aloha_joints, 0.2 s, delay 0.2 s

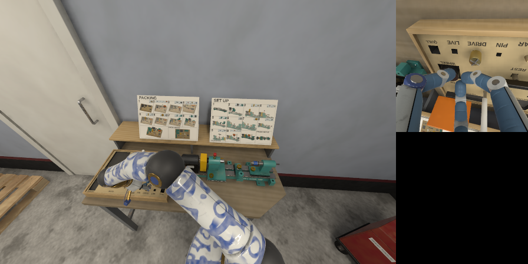R joints -57 54 19 78 -45 64 37, 355 464 110, 36 -23 -90, 53 84 0, 9, tips 0 -20 145, 7 3 144, -9 3 144. Torso joints 580. Base. Head 4 42. Camera 24 157 812, 74 5 -67, 7 -100 0
[-0.998, 0.936, 0.326, 1.362, -0.788, 1.122, 0.649, 0.06, 0.000, -0.020, 0.145, 0.007, 0.003, 0.144, -0.009, 0.003, 0.144, 0.580, 0.000, 0.000, 0.000, 0.068, 0.733]

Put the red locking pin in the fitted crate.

[-0.775, 0.724, 0.358, 1.612, -0.690, 1.024, 0.712, 0.19, 0.000, -0.021, 0.146, 0.019, 0.011, 0.147, -0.018, 0.011, 0.146, 0.581, 0.000, 0.000, 0.000, 0.068, 0.733]
